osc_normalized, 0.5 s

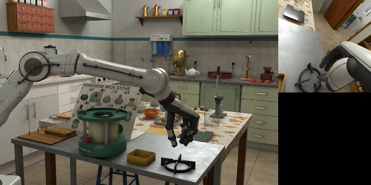R 258 -737 111, 2 -2 -100, 58 -81 2, 25, tips 21 43 176, 34 89 177, 9 90 178, -14 57 94, -30 56 85. Base. Camera -887 -675 483, 98 9 -15, 9 -100 1

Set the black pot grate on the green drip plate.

[-0.007, 0.000, -0.128, 0.000, 0.000, 0.000, -0.23, 0.006, -0.171, 0.001, 0.003, 0.177, 0.000, 0.000, 0.174, 0.000, 0.000, 0.000, 0.000, 0.000, 0.000, 0.000, 0.000, 0.000, 0.000]
